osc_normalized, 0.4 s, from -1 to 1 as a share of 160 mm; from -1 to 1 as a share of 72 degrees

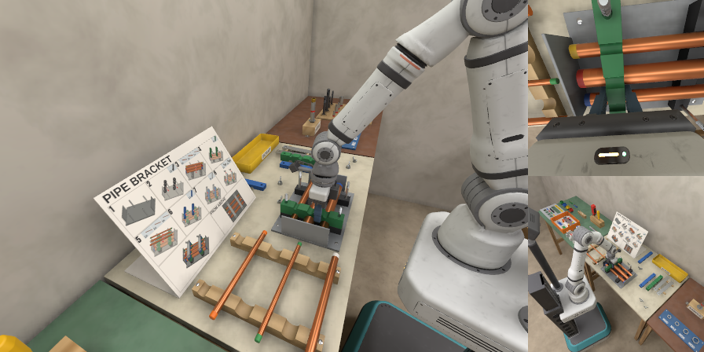R 423 138 56, 0 -1 -100, 25 -97 1, 30. Base. Camera 185 661 558, 55 -63 -54, -77 -64 -4

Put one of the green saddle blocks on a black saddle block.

[0.000, 0.000, 0.000, 0.000, 0.000, 0.000, 0.24, 0.000, 0.000, 0.000]
